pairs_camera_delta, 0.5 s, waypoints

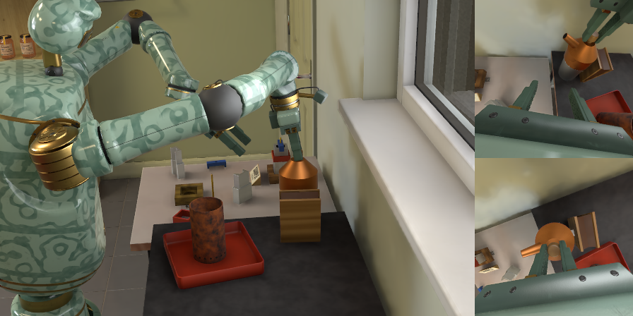R 144 -13 1724, 24 90 37, -6 40 -92, 23. L 13 -32 1824, 72 68 14, -21 40 -89, 61. Base. Camera 885, -5 -92 -40

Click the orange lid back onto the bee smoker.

R: position x=+0 y=-5 z=-3 rotation rx=+0.0 ry=-0.3 rz=+0.8 grip=-23 | L: position x=+1 y=+0 z=+0
